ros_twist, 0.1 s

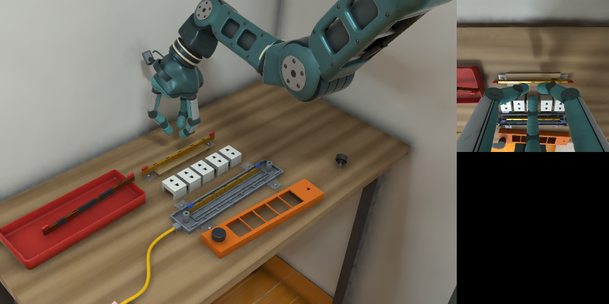R 557 7 80, 0 0 -100, -47 -88 0, 18, tips 0 -17 153, 15 9 153, -15 9 153. Base. Camera -174 577 733, 57 -56 -61, -67 -74 5

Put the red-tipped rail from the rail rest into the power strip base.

twist: {linear: {x: -0.007, y: 0.002, z: -0.040}, angular: {x: 0.00, y: 0.00, z: 0.00}}
gripper: {position: 0.019}
thumb: {thumb_x: 0.000, thumb_y: 0.000, thumb_z: 0.000}
index: {index_x: 0.000, index_y: 0.000, index_z: 0.000}
middle: {middle_x: 0.000, middle_y: 0.000, middle_z: 0.000}
cmd_vel: {linear: {x: 0.000, y: 0.000}, angular: {z: 0.00}}
